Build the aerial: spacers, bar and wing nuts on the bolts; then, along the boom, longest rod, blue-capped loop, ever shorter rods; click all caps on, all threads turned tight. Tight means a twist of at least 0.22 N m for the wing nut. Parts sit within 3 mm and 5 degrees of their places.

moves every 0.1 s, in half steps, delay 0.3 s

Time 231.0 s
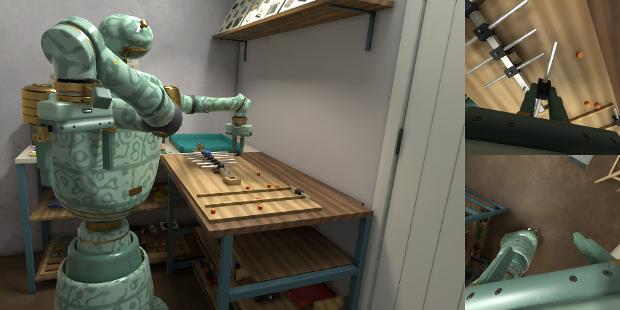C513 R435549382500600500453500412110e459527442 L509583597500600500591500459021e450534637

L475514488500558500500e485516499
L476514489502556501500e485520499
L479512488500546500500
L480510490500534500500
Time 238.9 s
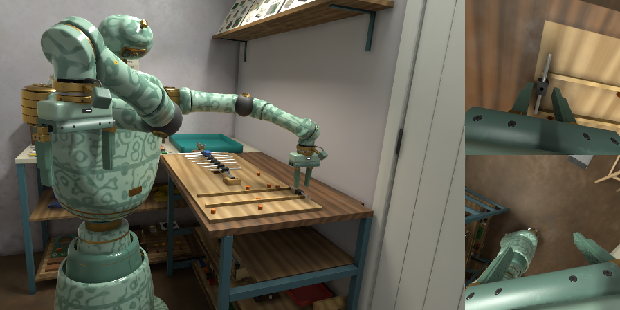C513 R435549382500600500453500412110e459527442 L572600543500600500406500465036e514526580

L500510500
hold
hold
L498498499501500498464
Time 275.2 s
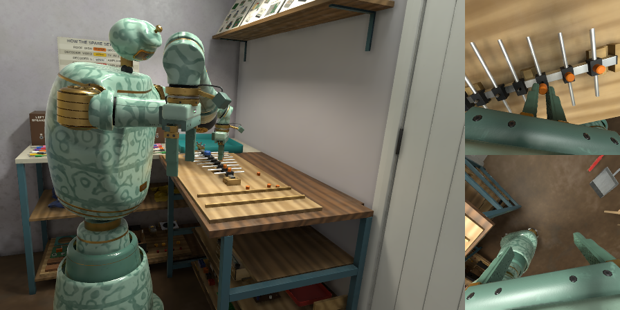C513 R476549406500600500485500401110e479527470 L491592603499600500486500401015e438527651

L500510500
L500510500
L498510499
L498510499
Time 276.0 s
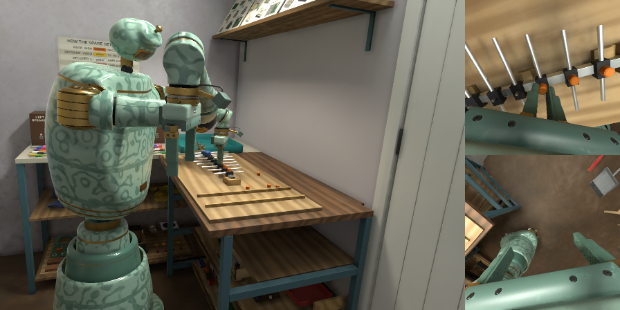C513 R476549406500600500485500401110e479527470 L491597603499600500486500401015e439527651

L500500500500500500500
L498500499
L498500499
hold
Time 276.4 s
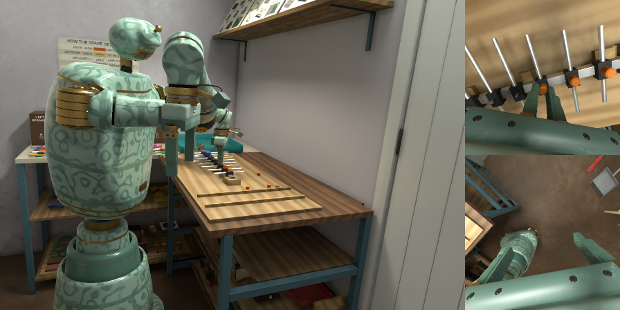C513 R476549406500600500486500401110e479527470 L491597603500600500486500401015e439527650

hold
L498500499499500502500
L498500499499500502510
hold
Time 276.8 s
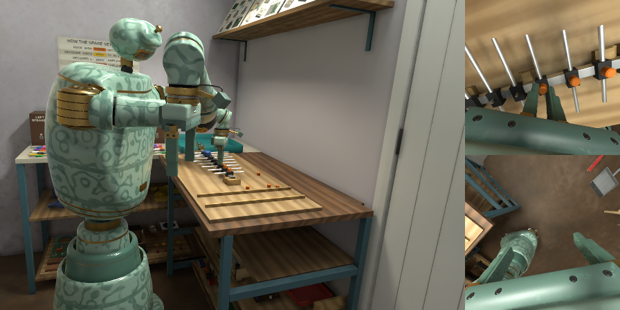C513 R476549406500600500485500401110e479527470 L491597603500600501486501401015e439527651

hold
hold
L498496499
L500482500498502499500
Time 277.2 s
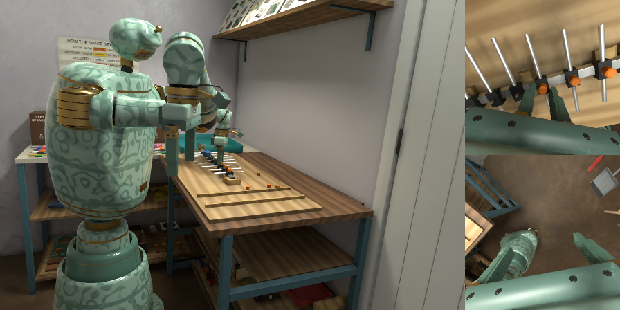C513 R476549406500600500485500401110e479527470 L491597603499600500486500401025e439527650

L506466496498504499505
L522458481500512500500
L545460466500522500500
L565470452499530502500
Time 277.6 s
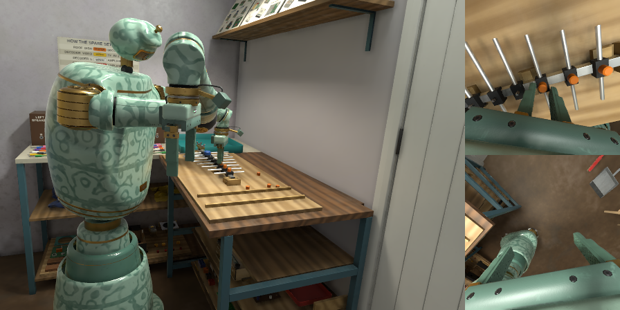C513 R476549406500600500485500401110e479527470 L491596603500600500485500401025e438527651

L575482443499532502500
L579486438500532500500
L581486439501532498500e588470443
L581486439501534498500
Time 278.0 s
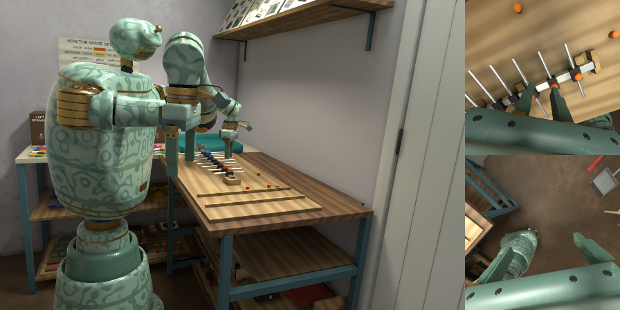C513 R476549406500600500485500401110e479527470 L502588595499600499468499405030e449523647

L580488441501534498500
L580492441498532499500
L581492439498532499500
L580502441499534497500
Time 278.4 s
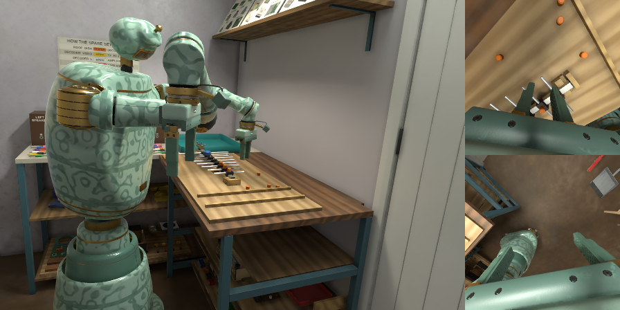C513 R476549406500600500485500401110e479527470 L520585582498600501445499416030e469517635

L578516442499532497500
L574530447501530498500
L568538451501530498500
L555542461499526497500
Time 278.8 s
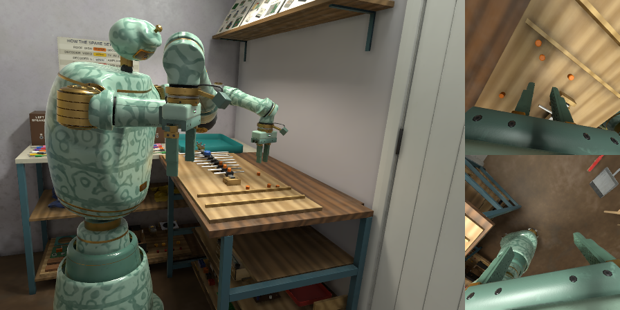C513 R476549406500600500485500401110e479528470 L538584569498600500426498432030e484517619

L541540471499522497500
L531532480501516496500
L522524487501508496500
L511512493
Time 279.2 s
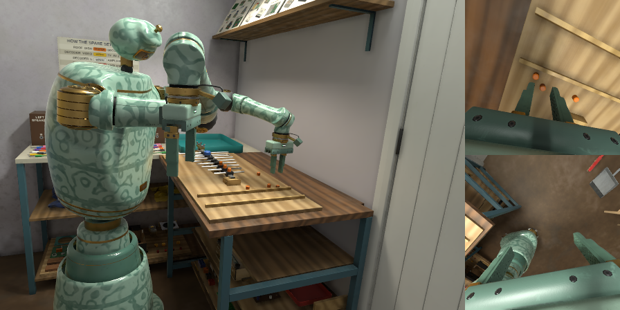C513 R476549406500600500485500401110e479527470 L551593559497600500414498449030e493524601

hold
hold
hold
L499500502500502500500
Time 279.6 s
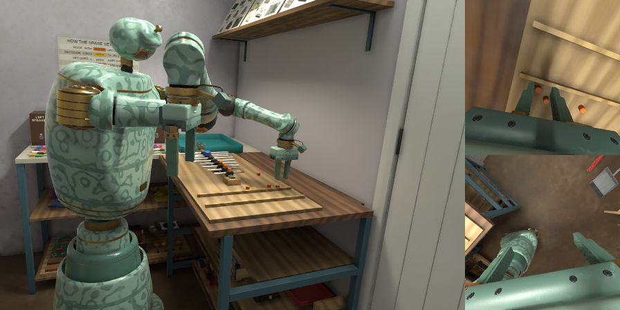C513 R476549406500600500485500401110e479527470 L555597556498600501411499454030e496529594

L497504507
L493512519
L490524526
L488534525
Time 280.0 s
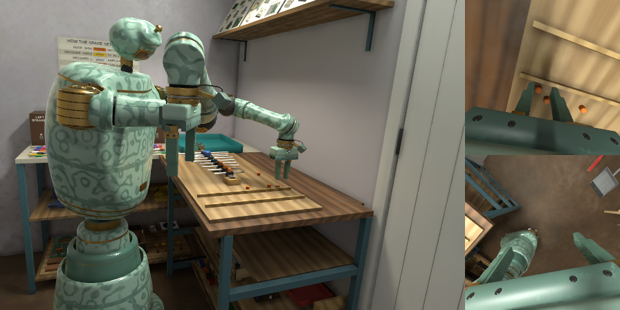C513 R476549406500600500485500401110e479527470 L555597556499600501411499455030e496529594

L491536518
L496530509
L499522504e501504498
L498514499
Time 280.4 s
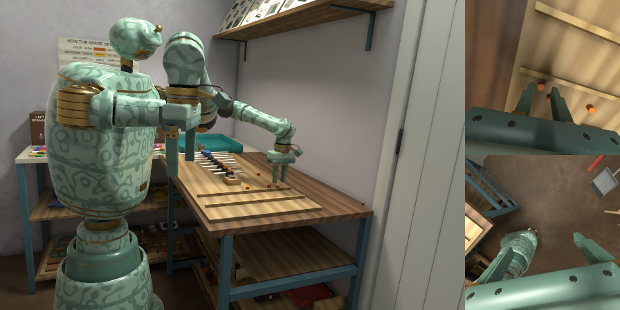C513 R476549406500600500485500401110e479527470 L553603561499600501411499455030e494531598

L498506499
L498504499
L500502500
hold
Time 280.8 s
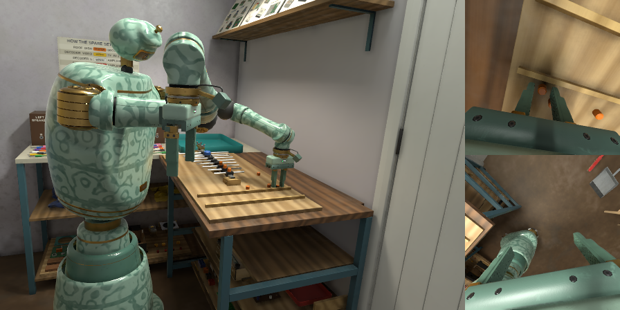C513 R476549406500600500485500401110e479527470 L553607562498600501411499455030e494533598

hold
L498498499500500500470
hold
hold
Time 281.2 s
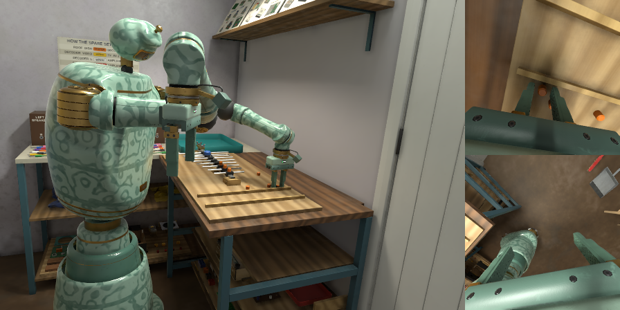C513 R476549406500600500485500401110e479527470 L553608562499600501411499455030e494533598

hold
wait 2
L499482502
L497462503501498498500
L482444513501486498500
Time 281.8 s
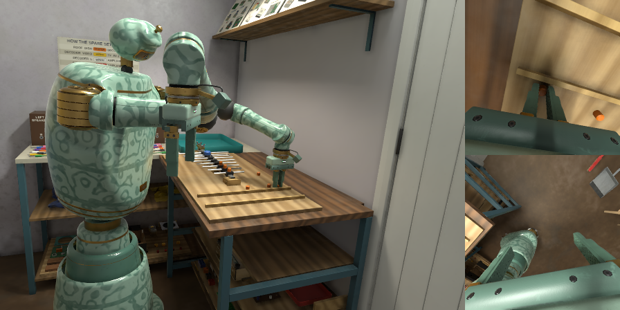C513 R476549406500600500485500401110e479527470 L553608562498600501411499455015e494533598

L467440526500472500500
L450450543499466502500
L437466553499464502500
L431476557499464502500
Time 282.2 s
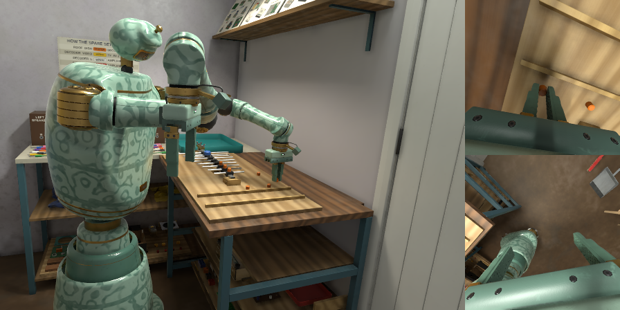C513 R476549406500600500485500401110e479527470 L551601563500600501413500451015e493529602

L430478559499464502500
L430480559499464502500
L429480558499462502500
L428480560499462502500
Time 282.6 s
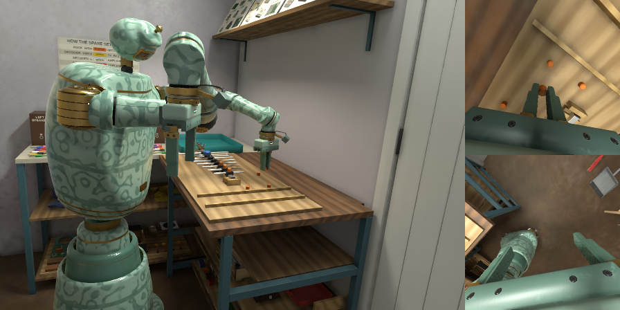C513 R476549406500600500485500401110e479527470 L537592575500600500431500428015e485522618

L428480560501464503500
L429482558501464503500
L429482558501464503500
L428486560499464502500
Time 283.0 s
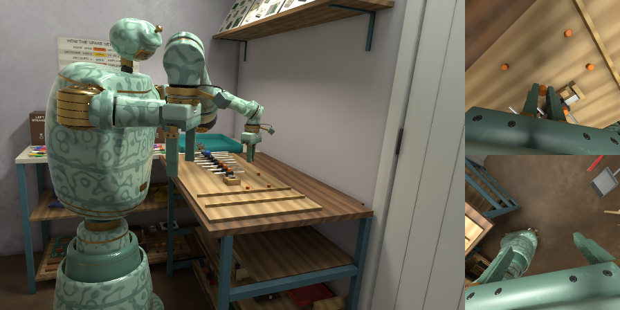C513 R476549406500600500485500401110e479527470 L522588587501600499453500412015e471520633

L428494560499462502500
L430504561502462501500
L430510559502464501500
L438516551501468503500
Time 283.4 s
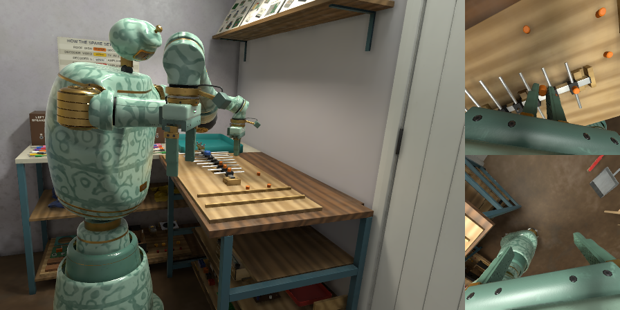C513 R476549406500600500485500401110e479527470 L507584599501600499479499402015e454521645

L447520544501472503500
L460518532501480503500
L473512522500488500500e461518502
L484506513
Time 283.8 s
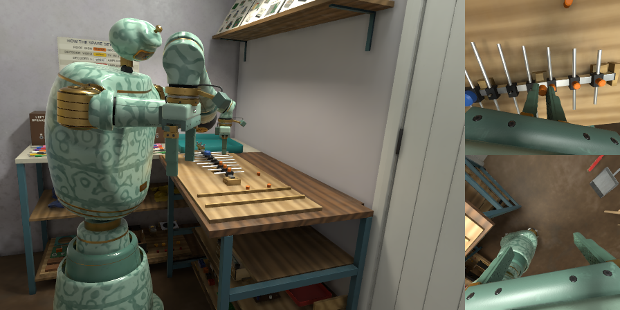C513 R476549406500600500485500401110e479527470 L493587611500600500504500400015e435527651

hold
hold
hold
L500502500
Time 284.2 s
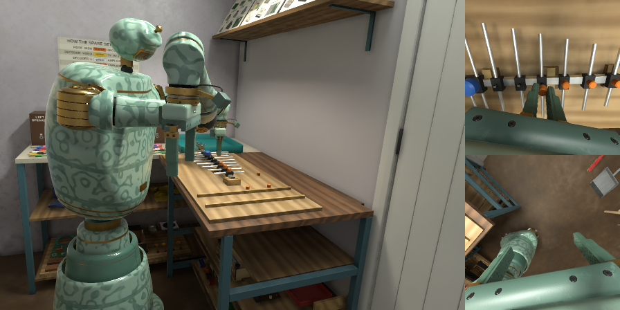C513 R476549406500600500485500401110e479527470 L488589615501600500512500401015e426531652

L498506499
L494510498
L494510498499500502500
L494508500
L496508500
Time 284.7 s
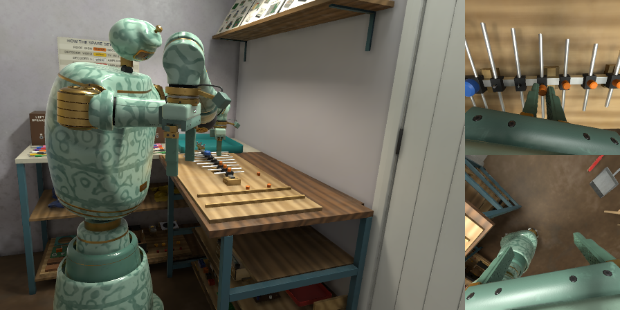C513 R476549406500600500485500401110e479527470 L488590615500600500512500401015e426531652

L496510499
L496510499
L498510499
L498510499
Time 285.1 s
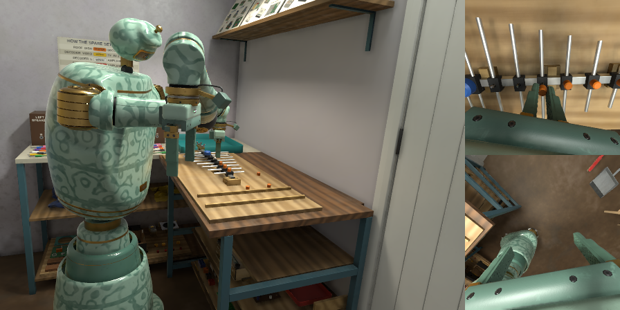C513 R476549406500600500485500401110e479527470 L487592615499600500512500401015e426531652

L498510499
L500510500
L500510500
L498510499
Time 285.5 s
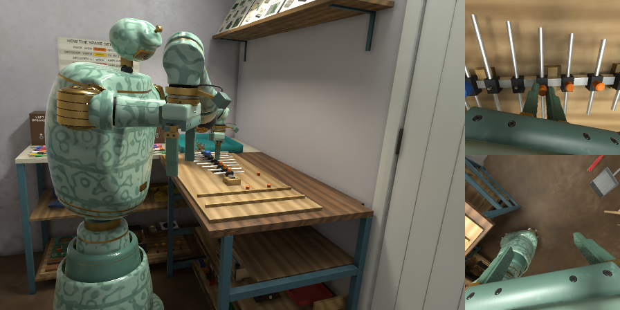C513 R476549406500600500485500401110e479527470 L487595615499600500512500401015e426531652

L498510499
L498510499
L497514501
L498518499
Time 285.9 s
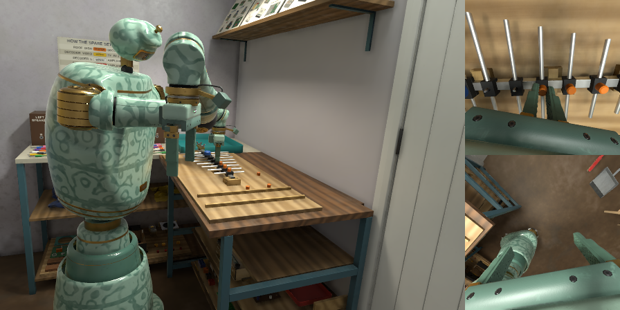C513 R476549406500600500485500401110e479527470 L487597615499600500512500401015e427531652

L500500500
hold
hold
hold
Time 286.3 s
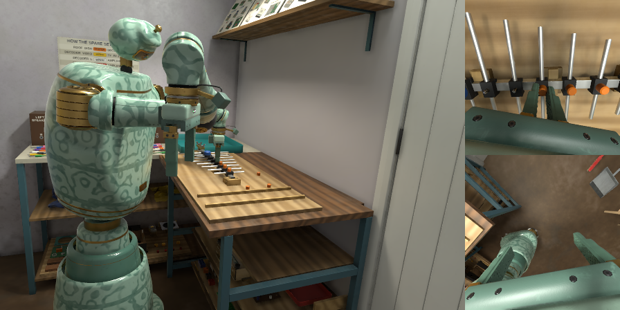C513 R476549406500600500486500401110e479528470 L487597615500600500512500401015e427530652

L498500499
hold
L498500499500500500510
hold
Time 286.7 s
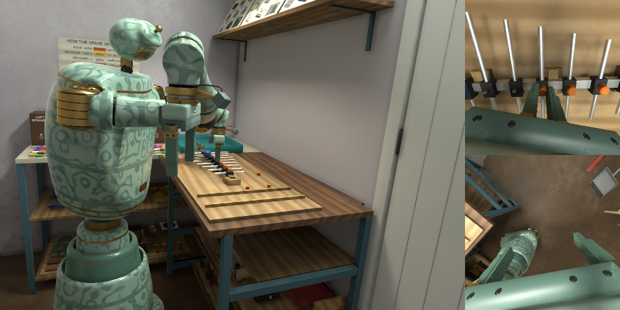C513 R476549406500600500485500401110e479527470 L487597615500600500512500401015e427531652

L498500499499500502500
hold
hold
L498498499
L498492499
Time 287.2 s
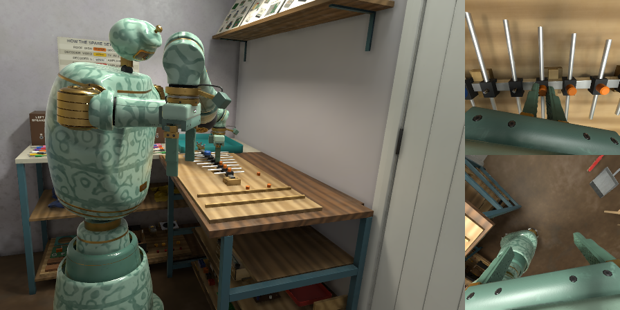C513 R476549406500600500485500401110e479527470 L487597615500600500512500401015e427530652

L501476498
L509462488500500500505
L522456465
L537460443
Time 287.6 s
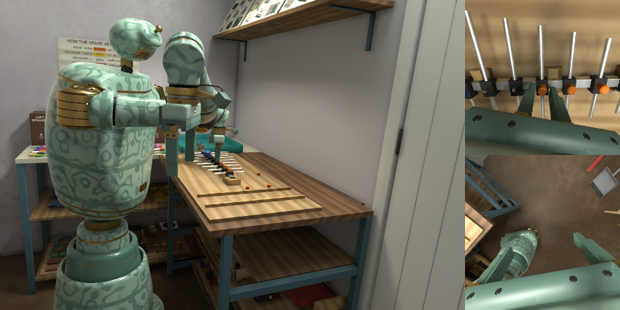C513 R476549406500600500485500401110e479527470 L487597615499600499512500401025e427530652

L550472425
L555482416
L557484412
L557484412e599464452
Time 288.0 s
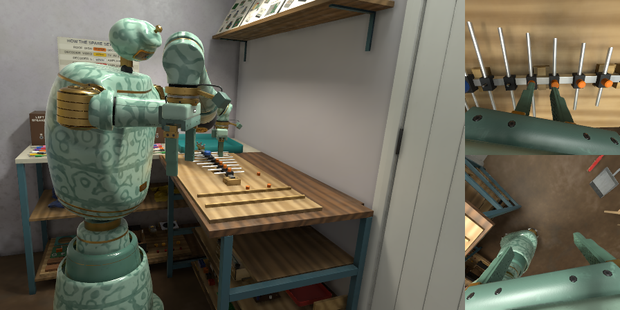C513 R476549406500600500485500401110e479527470 L492588608499600500512500401030e435527651

L557486411
L559492413
L557502412
L556514414
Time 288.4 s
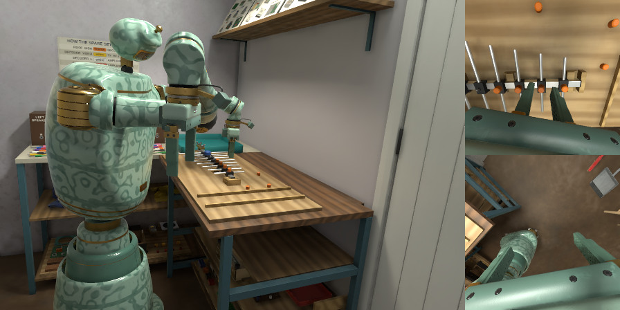C513 R476549406500600500485500401110e479528470 L504585589498600500512500401030e458520643

L552530419
L546540430
L538542444
L529538458
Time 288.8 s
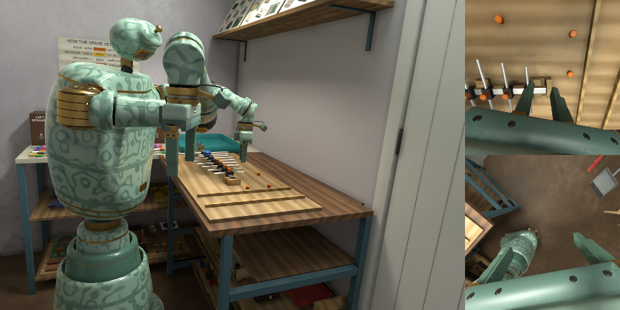C513 R476549406500600500485500401110e479528470 L515585573498600501512501401030e476516628

L520530469
L513520482
L507510494
hold
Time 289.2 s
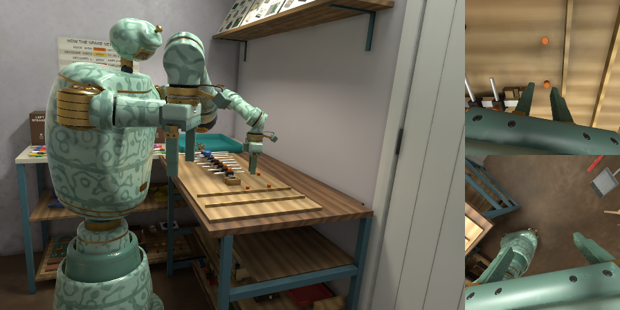C513 R476549406500600500485500401110e479527470 L525594558498600500512501401030e487520615

hold
hold
L487508499
L475518497
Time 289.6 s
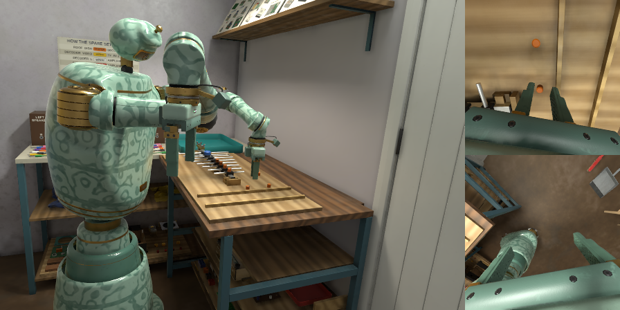C513 R476549406500600500485500401110e479527470 L527597555499600500512500401030e488522612

L471530498
L475536499
L485534499
L494528500
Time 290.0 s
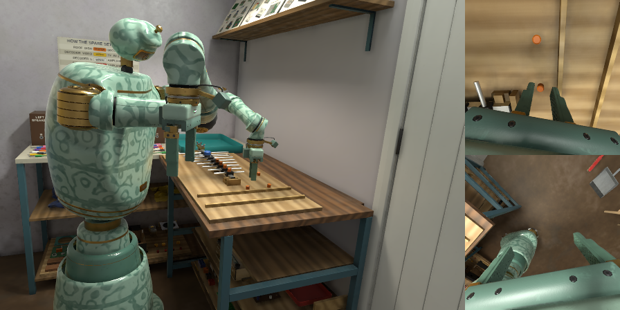C513 R476549406500600500485500401110e479527470 L525599555499600500512500401030e488523613

L498518499
L498510499
L500506500
L500504500
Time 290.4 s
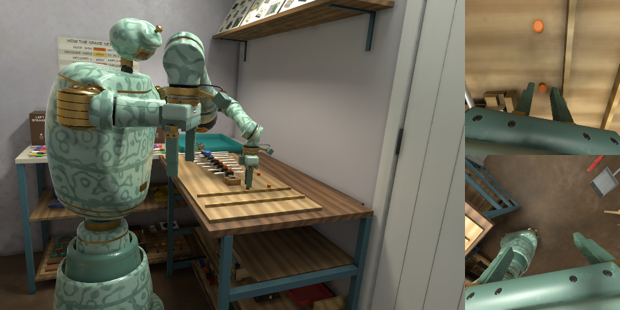C513 R476549406500600500485500401110e479527470 L522606555499600500512500401030e488526613

hold
hold
L500498500501498498470
hold
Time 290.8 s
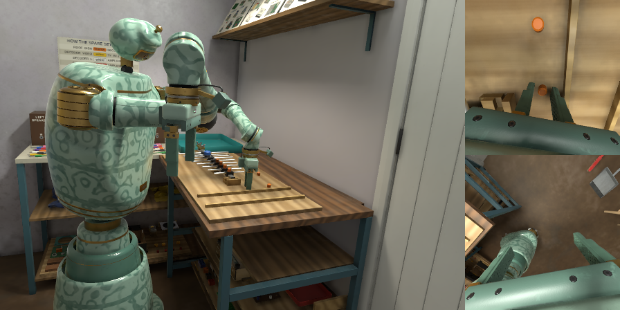C513 R476549406500600500485500401110e479527470 L521608555499600500512500401030e488527613

L497500501500500500500
L497500501
hold
hold
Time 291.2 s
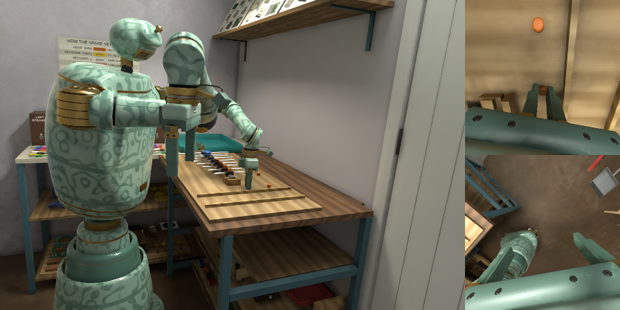C513 R476549406500600500485500401110e479527470 L522608555500600500513500401015e488527613

L500480500
L497458501
L494438511
L486426525
L472430551
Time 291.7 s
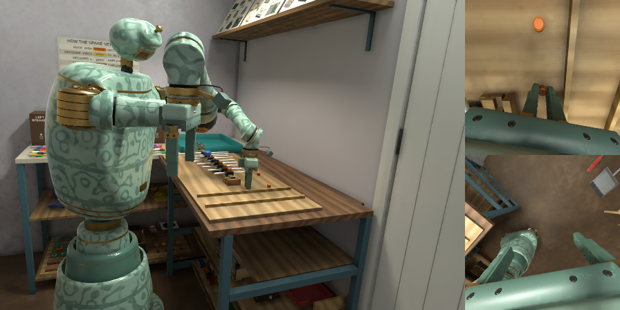C513 R476549406500600500485500401110e479527470 L521608555499600500512501401015e488527613

L461446575
L453466589
L451478595
L450484597
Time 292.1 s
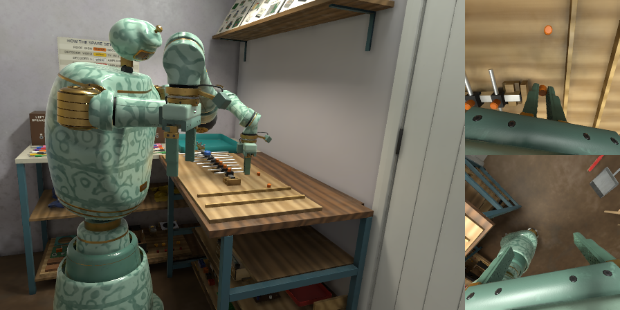C513 R476549406500600500485500401110e479527470 L519594559500600500512500401015e483519621

L451486595
L450486597502500501500
L450486599
L448492598
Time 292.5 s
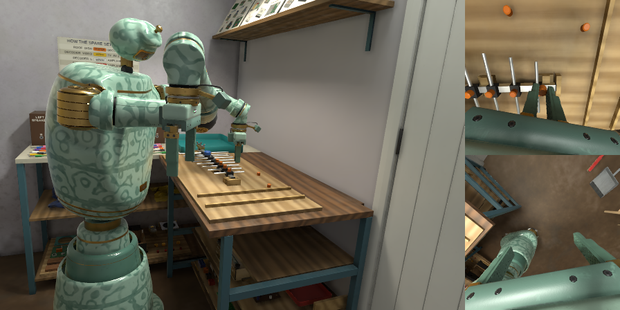C513 R476549406500600500485500401110e479527470 L508587580500600499512499401015e466519638

L449496596
L451504595
L453512589e406536511
L459518579
